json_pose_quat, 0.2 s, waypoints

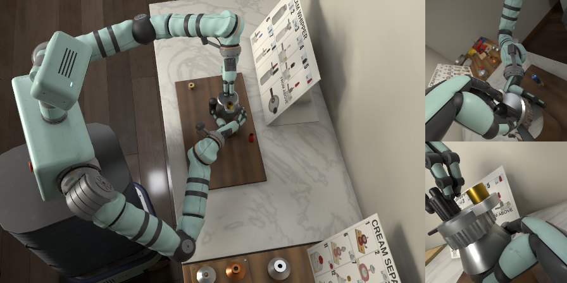R 575 -32 133, 30 92 -24, 95 -31 0, 81, tips 12 -10 103, 19 89 104, 4 88 106. L 580 -15 238, -2 -2 -100, 30 95 -2, 30, tips 20 -17 104, 20 -62 105, 4 -58 104. Base. Camera 235 -810 1469, 16 45 -88, 92 -38 -3
{"right": {"position": [0.575, -0.032, 0.133], "rotation": [0.362, -0.637, -0.462, -0.499], "gripper": 0.081, "thumb": [0.012, -0.010, 0.103], "index": [0.019, 0.089, 0.104], "middle": [0.004, 0.088, 0.106]}, "left": {"position": [0.580, -0.015, 0.238], "rotation": [0.009, -0.150, -0.989, 0.009], "gripper": 0.030, "thumb": [0.020, -0.017, 0.104], "index": [0.020, -0.062, 0.105], "middle": [0.004, -0.058, 0.104]}, "base": [0.000, 0.000, 0.000]}

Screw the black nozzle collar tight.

{"right": {"position": [0.573, -0.037, 0.135], "thumb": [0.012, -0.011, 0.103], "index": [0.018, 0.090, 0.104], "middle": [0.004, 0.090, 0.105]}, "left": {"position": [0.579, -0.015, 0.261], "rotation": [0.009, -0.150, -0.989, 0.007], "gripper": 0.042, "thumb": [0.014, -0.012, 0.105], "index": [0.020, -0.066, 0.105], "middle": [0.005, -0.066, 0.105]}}
